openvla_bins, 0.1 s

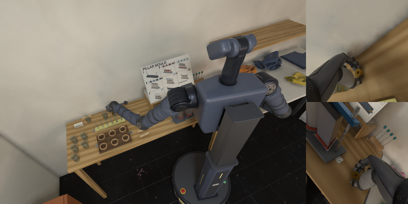R 561 -1 1435, 8 69 72, -65 -51 56, 25, tips 15 24 125, 23 64 125, 7 65 125, -10 40 66, -21 39 60. L -344 96 1442, -8 71 70, 48 64 -60, 25, tips 15 -27 124, 24 -67 125, 6 -67 125, -10 -40 66, -22 -39 59. Base. Camera 1097, -8 -69 -72

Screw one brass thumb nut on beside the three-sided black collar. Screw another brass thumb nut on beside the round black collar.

128 128 128 128 128 128 23 129 131 127 128 127 128 128 126 127 128 128 128 128 128 128 128 128 128 128 128 128 15 129 123 126 128 131 127 128 131 127 128 128 128 128 128 128 128 128 128
